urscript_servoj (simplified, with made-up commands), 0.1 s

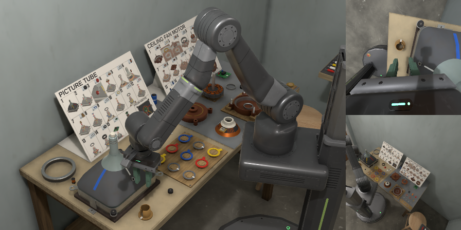R joints -42 46 89 0 44 -36, 472 281 132, 0 0 -100, 98 -21 0, 29. Torso joints 503. Base. Camera 152 1361 1198, 16 -80 -58, -98 -20 0
servoj([-0.7306, 0.8102, 1.5582, -0.0043, 0.7715, -0.6213])
rq_move(187)
set_torso([0.503])
set_base([0.000, 0.000, 0.0000])

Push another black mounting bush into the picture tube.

servoj([-0.7140, 0.7533, 1.7323, -0.0011, 0.6598, -0.5014])
set_base([0.000, 0.000, 0.0001])
